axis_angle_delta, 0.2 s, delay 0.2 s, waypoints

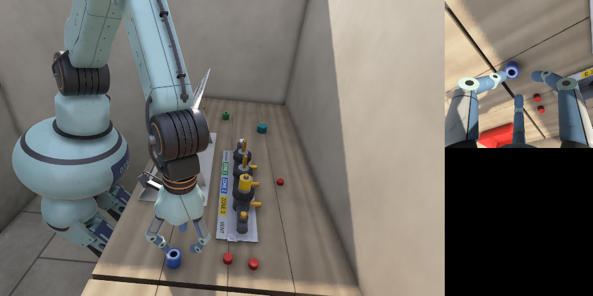R 306 -360 68, 1 0 -100, 85 53 1, 50, tips 0 -33 146, 28 16 146, -28 17 146. Base. Camera 370 -713 521, 1 85 -53, 100 4 8

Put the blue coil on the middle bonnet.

position: -1.2 -0.9 -1.5; rotation: -0.50 0.27 0.83 0.6; gripper: 5.0; thumb: 0.0 0.0 0.0; index: 0.0 0.0 0.0; middle: 0.0 0.0 0.0
base: -0.1 0.0 0.0
